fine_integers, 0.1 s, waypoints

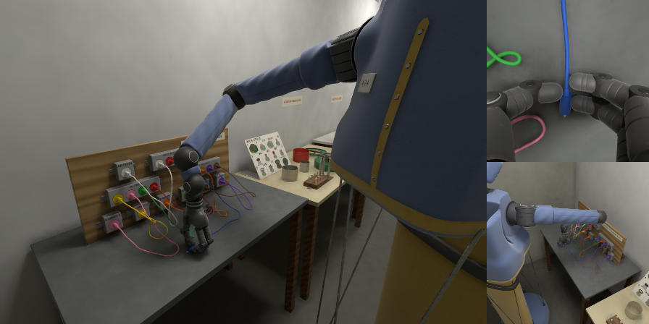R 583 -334 2, 4 5 -100, -69 72 1, 8, tips 0 -18 158, 15 11 159, -15 15 160. Base. Camera 501 461 610, -13 -94 -31, -99 13 0
58279,-33449,234,-11496,28659,441,776,0,-1772,15838,1517,1058,15946,-1517,1450,16028,0,0,0

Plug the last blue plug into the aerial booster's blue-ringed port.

58280,-33510,161,-11608,28600,417,74,0,-1304,15617,1517,842,15833,-1517,1092,15823,-2,0,-3
